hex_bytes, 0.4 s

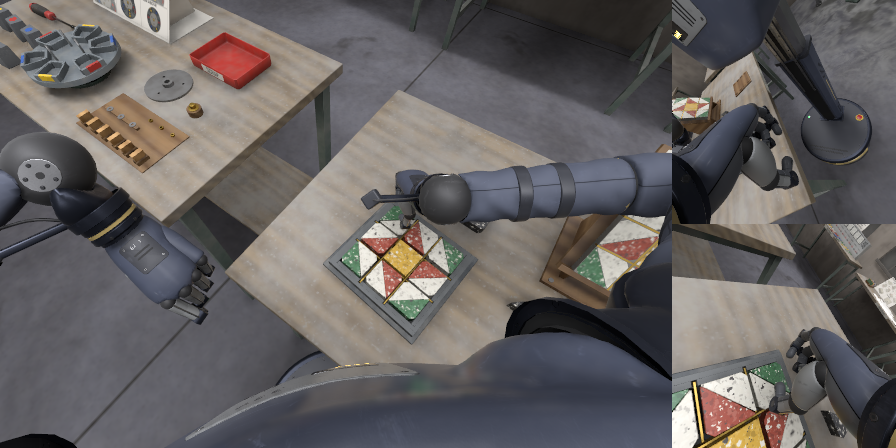R 136 566 348, -1 100 0, -2 0 100, 25, tips 16 19 107, 16 75 109, 6 43 73, -10 40 63, -21 39 58. L -215 444 122, 0 100 0, -79 0 62, 22, tips 16 -21 106, 17 -73 107, 6 -44 74, -10 -40 66, -21 -39 59. Base. Camera 611, 0 88 48, 100 0 0

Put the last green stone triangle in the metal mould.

4A08BF5EC80080080097D7FA7C88457F483C83D8008008008007FF81E7F97FF80E800800800800800800C58800800800800800800800800800800800800800800800800800800
